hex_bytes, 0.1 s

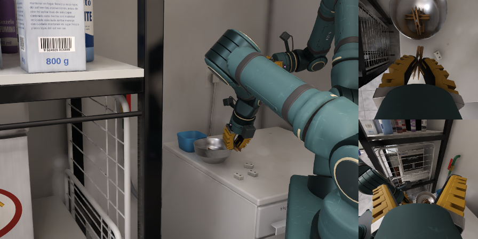R 250 161 1332, -97 15 -17, -19 -13 97, 87. L 182 389 1245, -15 91 40, 94 -1 35, 11. Camera 487, 1 25 97, 100 -2 0

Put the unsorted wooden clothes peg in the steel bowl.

80080080080080080000A8A27C482C7CC80685FE35
